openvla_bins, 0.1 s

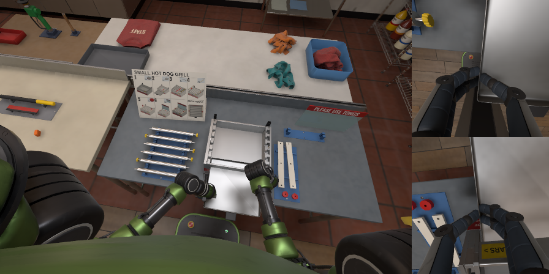R 268 242 924, 0 45 90, -99 -14 8, 0, tips 0 -8 144, 12 6 145, -12 6 145. L -2 282 904, 0 45 89, 99 15 -7, 0, tips 0 7 144, 12 -8 146, -12 -8 146. Base. Camera 1016, 0 -47 -88

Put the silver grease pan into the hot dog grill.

129 124 131 128 128 128 0 128 128 128 128 128 128 128 128 128 129 125 131 128 128 128 1 128 128 128 128 128 128 128 128 128 128 128 128
